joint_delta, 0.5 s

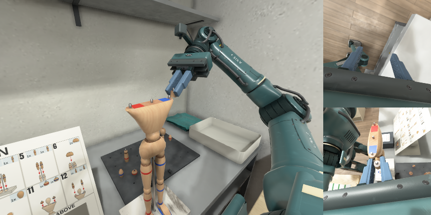R joints 120 73 -80 89 -26 107 -52, 336 -299 389, -15 77 -62, 99 17 -2, 15. L joints 126 4 99 126 -114 -61 -25, 182 511 101, 1 0 -100, 99 10 1, 66. Torso joints 295. Base. Head -40 20. Camera 101 -60 464, 72 -60 -34, -64 -77 0

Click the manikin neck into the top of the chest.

R522468535577520414601485 B500500500 E500500
